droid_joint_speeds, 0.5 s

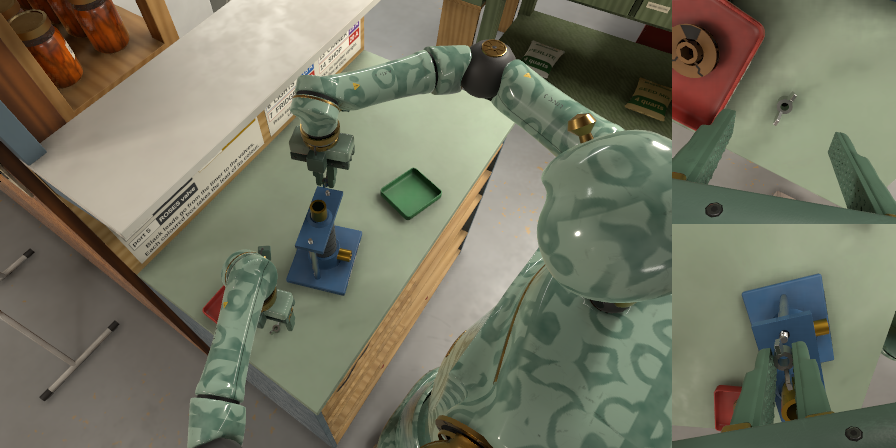R joints 99 19 -92 78 -121 110 -91, 526 -81 230, 0 0 -100, -91 -42 0, 15. L joints 64 36 -72 97 102 -112 29, 466 175 72, 0 0 -100, -91 -42 0, 76. Torso joints 392. Base. Camera 126 295 942, 38 -37 -85, -76 -65 -5

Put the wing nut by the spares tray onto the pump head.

[-0.03, 0.00, 0.02, -0.01, -0.03, 0.00, 0.00, 1.00, 0.00, 0.00, 0.00, 0.00, 0.00, 0.00, 0.00, 0.31, 0.000, 0.000, 0.000, 0.000]
